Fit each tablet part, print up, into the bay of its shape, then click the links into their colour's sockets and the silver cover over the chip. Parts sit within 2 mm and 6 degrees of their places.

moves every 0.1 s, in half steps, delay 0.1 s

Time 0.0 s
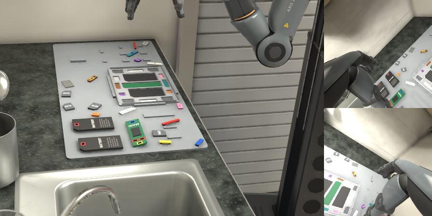C529 R503607638499600500400499498096t517487622i529606624m506607625r482607621e570625681 L505605561501600500600499502096t517513622i529394623m506393625r482393621e580627571

hold
Lm500502500
Lm500519499r501511501
Lm500544486r504542495
Li500501500m500555464r505563468
Lm500542457r504552450
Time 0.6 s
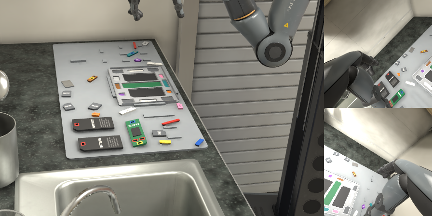C529 R503607638499600500400499498096t517487622i529606624m506607625r482607621e570625681 L505605561501600500600499502080t517513622i529394624m506437610r486436614e580627571

Lr501525456
Lm500505486
Lm500502493r500501493
Lm500500495r500499495
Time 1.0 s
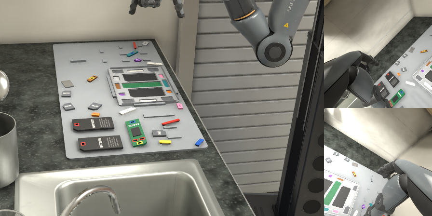C529 R503607638499600500400499498096t517487622i529606624m506607625r482607621e570625681 L505605561501600500600499502071t517513622i529395624m506456579r487461571e580627571

B501500495
B502500482
R500500502 B503500464
L497500503 B505500448
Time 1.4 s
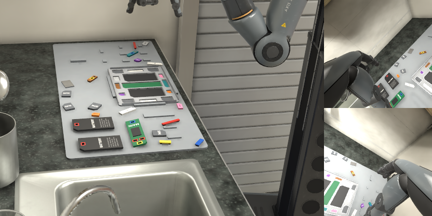C529 R503607644499600500400499503096t517487622i529606624m506607625r482607621e572625683 L501605566501600500600499497071t517513622i529395624m506456575r487460567e576627573

B506500438
L499500506 B507500434
R500500502 B507500435
B506500441
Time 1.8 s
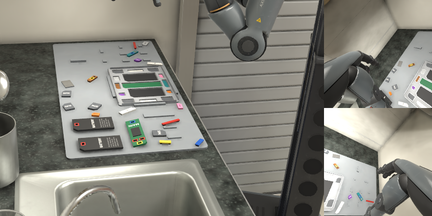C529 R504607665499600500402499522096t517487622i529606624m506607625r482607621e580625690 L488605589501600500597499478071t517513622i529395624m506456575r487460567e563627581

B505500452
B503500468
B502500486
R501500496 L501498494
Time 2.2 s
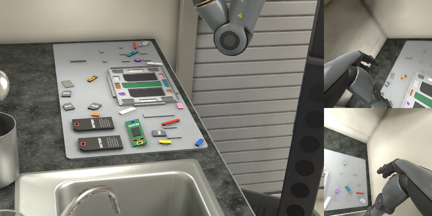C529 R507607677499600500405499532096t517487622i529606624m506607625r482607621e585625693 L483605603501600499595499467071t517513622i529395624m506456575r487460567e557627587

hold
hold
hold
hold
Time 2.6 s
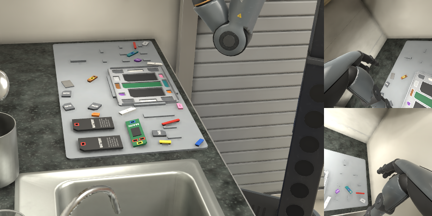C529 R507607676499600500405499532096t517487622i529606624m506607625r482607621e585625693 L483605602501600500595499468071t517513622i529395624m506456575r487460567e557627586

hold
hold
hold
R500508500 L496502501500512500500t500496501i499509501e496500481
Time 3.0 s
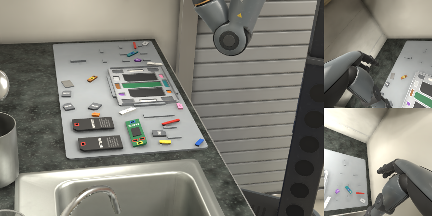C529 R507607676499600500405499532096t517487622i529606624m506607625r482607621e585625693 L483605602501600500595499468071t517513622i529395624m506456575r487460567e557627586

R502520500500498500500 L489510502500528500500t500490502i499515502e493498458
R506536499500496500500 L483536502500548500500t500489501i499516497e505498429
R510550500500496500500 L479566502500566500500t500489500i499513491e517496412
R516562500500496500500e559508541 L477602501500570500500t500490496i499512486e532496427
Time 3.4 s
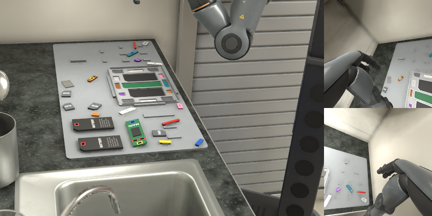C529 R508614676499600500405499530096t517487622i529606623m506607625r482607621e592627695 L480613603501600499578498438049t517501623i527414621m506456575r487460567e557626572

R524570503500494500500e568504554 L477626501502566500500t500488489i499510488e534498456
R531578507500494500500e586504527 L483614502502552500500t500487485i500504493e526500477
R540582507500494500500e596502509 L491582502500534502500t500490490i500499500
R548586504500494500500e603492516 L498544500500516502500t500495501i499507497m500500499r500500499
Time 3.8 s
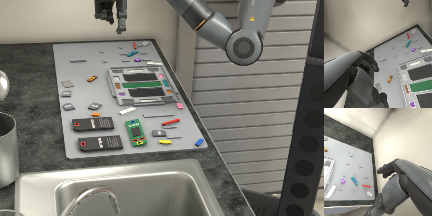C529 R514631677500600501403499525096t517487622i529606623m506607625r482607621e610627702 L476636603501600499548498413030t517486610i527422610m506456575r487460567e562626566

R554588504 L500514498t500501499i500501499m500501500r500501500
R562594505500496500500 Lt500499499i500501500m500500499r500501500
R568600509500494500500 Lt501490493i500505498m500500498r500500498
R576606510498494500500 Lt500499497i500499500m500500501r500499500
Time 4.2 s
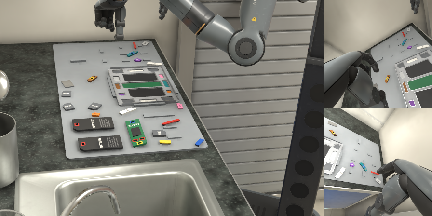C529 R528652678499600501402499522096t517487622i529606623m506607625r482607621e633622707 L476638603500600499547499412025t517482609i526426609m506456574r487460566e563626565

R584610510498494500500 Lt500499500i500502499m500500501r500499500
R590614509500494502500 Lt499505500i500496501r500500501
R596616511500494502500e576446508
R596610511500496500500e562454499 L500500500t500502499
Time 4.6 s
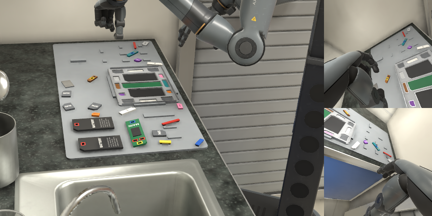C529 R547677681499600501401499517096t517487622i529606623m506607625r482607621e653610710 L476638603500600499547499412026t517483608i527425609m506456575r487460566e563626565

R588600509500496500500e548464486
R566576506500496500500e532476483
R542548503e518488485
R520524502
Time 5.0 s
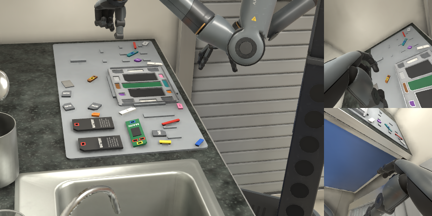C529 R562693682499600501401499514096t517487622i529606623m506607625r482607621e660604707 L476637603500600499547499412027t517484607i527425609m506456575r487460566e563626565

hold
hold
hold
L492514507500510500500t500504503i500495503
L484534517500522500500
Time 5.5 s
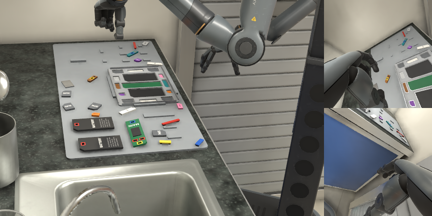C529 R563695682499600501401499514096t517487622i529606623m506607625r482607621e661604706 L476638603500600499546499411027t517484608i527424609m506456575r487460566e562625565

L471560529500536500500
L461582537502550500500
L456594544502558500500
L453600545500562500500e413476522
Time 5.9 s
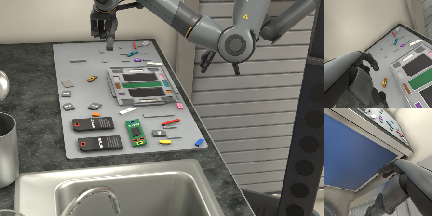C529 R563694682499600501401499514096t517487622i529606623m506607625r482607621e661604706 L469653610500600499517499401033t517487610i527420612m506456575r487460566e550623565

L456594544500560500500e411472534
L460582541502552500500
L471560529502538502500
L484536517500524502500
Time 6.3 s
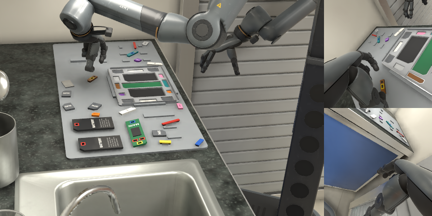C529 R563695682499600501401499514096t517487622i529606623m506607625r482607621e661604706 L460672619501600500475500403033t517487610i527420612m506456575r487460566e532616573

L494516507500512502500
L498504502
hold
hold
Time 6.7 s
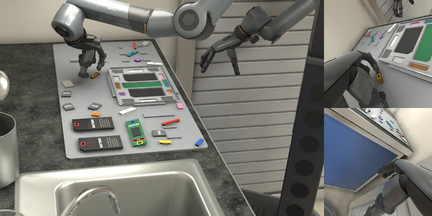C529 R563694682499600501401499514096t517487622i529606623m506607625r482607621e661604706 L458676620500600500467500406033t517487610i527420612m506456575r487460566e530614574

L489488502
L479476504
L463470502
L454470502
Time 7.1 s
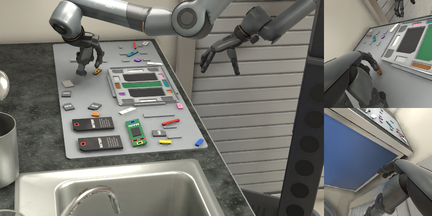C529 R563694682499600501401499514096t517487622i529606623m506607625r482607621e661604706 L455672620500600500467500406033t517487610i527420612m506456575r487460566e525612576

L460474504
L475484503
L489492502
L498496500
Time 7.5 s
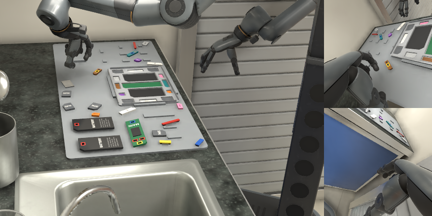C529 R563695682499600501401499514096t517487622i529606623m506607625r482607621e661604706 L448668621500600500467500406033t517487610i527420612m506456575r487460566e520607578

hold
hold
L527518526502492500500
L552534550502486500500
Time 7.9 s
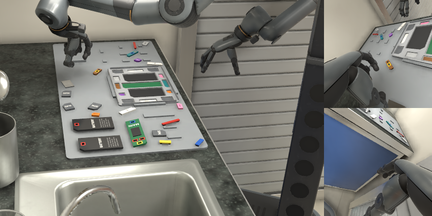C529 R563694682499600501401499514096t517487622i529606623m506607625r482607621e661604706 L448668621500600500468500405033t517487610i527420612m506456575r487460566e522609578

L562536554500486500500
L555530549500488500500
L532520530
L510508510
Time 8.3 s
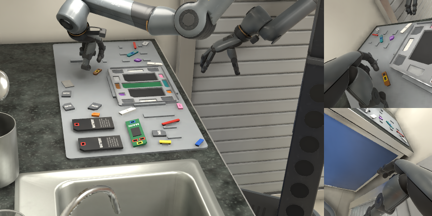C529 R563694682499600501401499514096t517487622i529606623m506607625r482607621e661604706 L460675632500600500477500403033t517487610i527420612m506456575r487460566e533617579

hold
hold
L500514500t500497497i500503497
L500528500500498500500t500495497i499505497
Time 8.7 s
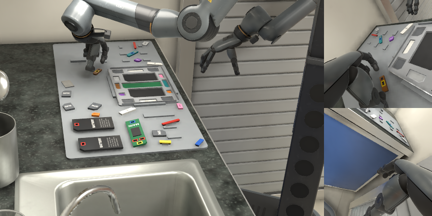C529 R563695682499600501401499514096t517487622i529606623m506607625r482607621e661604706 L461676633500600500477500403033t517487610i527420612m506456575r487460566e533617579

L500524500i500505498
L500514500t500496499i500504499
Lt500495500i499505500
Li499505500
